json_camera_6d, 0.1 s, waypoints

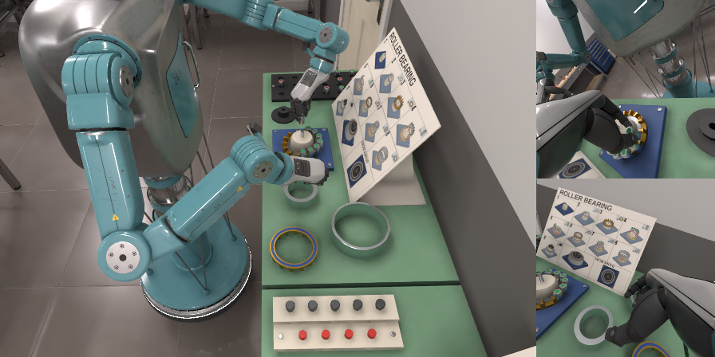R 84 3 880, 3 29 96, 100 -3 -3, 42, tips 15 7 124, 15 86 125, 7 44 74. L 97 -181 1094, 4 66 75, 64 -59 49, 4, tips 15 -33 124, 17 -59 125, 6 -45 63. Base. Camera 1637, -4 -66 -75
{"right": {"position": [0.084, 0.003, 0.880], "rotation": [-0.023, -0.958, 0.286, 0.999, -0.031, -0.026], "gripper": 0.042, "thumb": [0.015, 0.007, 0.124], "index": [0.015, 0.086, 0.125], "middle": [0.007, 0.044, 0.074]}, "left": {"position": [0.097, -0.181, 1.094], "rotation": [-0.764, -0.462, 0.450, 0.644, -0.587, 0.490], "gripper": 0.004, "thumb": [0.015, -0.033, 0.124], "index": [0.017, -0.059, 0.125], "middle": [0.006, -0.045, 0.063]}, "base": [0.000, 0.000, 0.000]}

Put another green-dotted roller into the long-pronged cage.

{"right": {"position": [0.083, 0.003, 0.879], "rotation": [-0.021, -0.961, 0.277, 0.999, -0.029, -0.024], "gripper": 0.042, "thumb": [0.015, 0.007, 0.124], "index": [0.015, 0.086, 0.125], "middle": [0.007, 0.043, 0.073]}, "left": {"position": [0.093, -0.167, 1.098], "rotation": [-0.759, -0.468, 0.453, 0.650, -0.584, 0.486], "gripper": 0.000, "thumb": [0.020, -0.058, 0.114], "index": [0.020, -0.034, 0.114], "middle": [0.006, -0.045, 0.063]}, "base": [0.000, 0.000, 0.000]}
